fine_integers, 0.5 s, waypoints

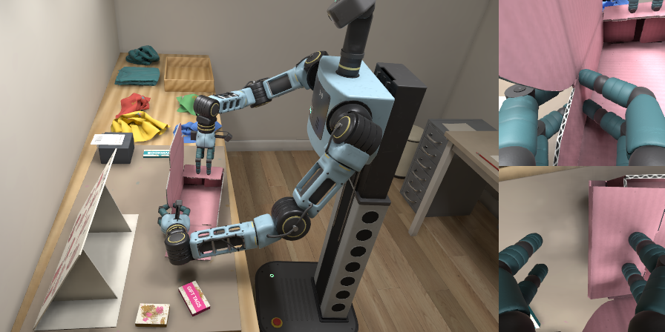R 457 -101 892, 0 3 -100, 7 100 3, 84, tips 19 -46 131, 19 54 132, -19 53 131, -19 -47 131. L 545 130 860, 20 -95 -25, -97 -17 -15, 0, tips 19 3 124, 19 -9 129, -19 -6 128, -19 7 127. Base. Camera 403 1037 1669, -8 -82 -57, -100 4 8
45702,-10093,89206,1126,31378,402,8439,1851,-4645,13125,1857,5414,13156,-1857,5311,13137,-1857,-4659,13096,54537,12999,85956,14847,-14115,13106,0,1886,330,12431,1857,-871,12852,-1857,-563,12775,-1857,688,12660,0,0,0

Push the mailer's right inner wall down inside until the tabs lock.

45802,-10177,88412,1170,31425,-21,6523,1857,-4639,13130,1857,3614,13170,-1857,3782,13158,-1857,-4651,13067,54570,13032,85041,14873,-14159,13055,0,1808,-938,11666,1857,2356,10425,-1857,2396,10514,-1857,-2267,10537,3,-8,3
